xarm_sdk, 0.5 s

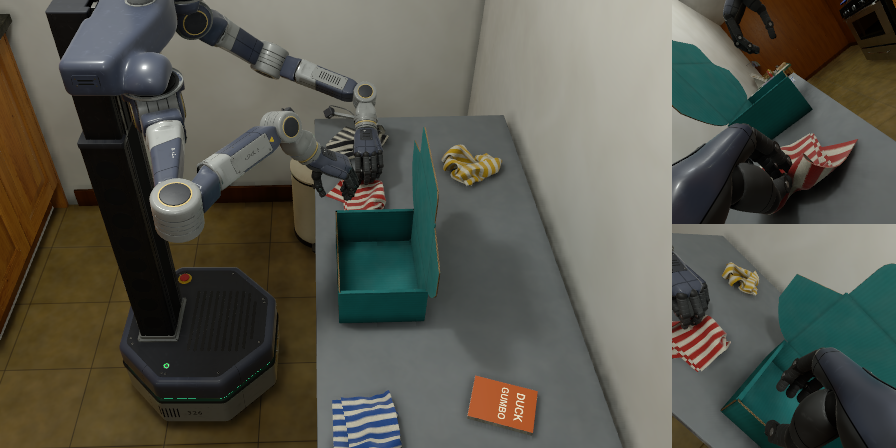R 453 -216 1002, 0 0 -100, 98 20 0, 35, tips 15 22 124, 21 71 125, 4 71 125, -13 72 122, -27 74 110. L 528 26 835, 0 -41 -91, -2 91 -41, 0, tips 13 -47 121, 23 -57 126, 3 -57 126, -13 -49 122, -28 -52 109. Base. Camera 464 -1420 2044, 0 72 -69, 100 0 0
right.set_servo_cartesian([452.9, -215.5, 1002.4, -179.9, -0.2, 101.3])
right.set_gripper_position(306)
right.move_thumb(14.9, 21.7, 124.5)
right.move_index(21.1, 71.2, 125.2)
right.move_middle(4.0, 71.4, 125.1)
right.move_ring(-12.6, 71.9, 121.8)
right.move_little(-27.2, 74.0, 109.6)
left.set_servo_cartesian([528.3, 26.2, 834.5, -156.0, -0.3, -178.7])
left.set_gripper_position(0)
left.move_thumb(13.4, -47.3, 121.1)
left.move_index(22.7, -57.0, 125.7)
left.move_middle(2.8, -56.5, 125.8)
left.move_ring(-12.6, -49.3, 121.7)
left.move_little(-28.0, -52.1, 109.2)
base.move(0.0, 0.0, 0.0)

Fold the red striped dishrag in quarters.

right.set_servo_cartesian([452.8, -215.6, 1002.3, -179.9, -0.2, 101.3])
right.set_gripper_position(309)
right.move_thumb(15.0, 21.6, 124.2)
right.move_index(21.1, 71.3, 125.2)
right.move_middle(4.0, 71.5, 125.1)
right.move_ring(-12.6, 72.0, 121.7)
right.move_little(-27.1, 74.2, 109.6)
left.set_servo_cartesian([529.3, 29.5, 865.4, -160.8, -0.3, -178.7])
left.move_thumb(19.9, -76.3, 103.8)
left.move_index(19.2, -33.6, 114.6)
left.move_middle(4.4, -44.4, 119.7)
left.move_ring(-12.6, -49.2, 121.7)
left.move_little(-27.9, -52.0, 109.2)
base.move(0.0, -0.2, 0.0)
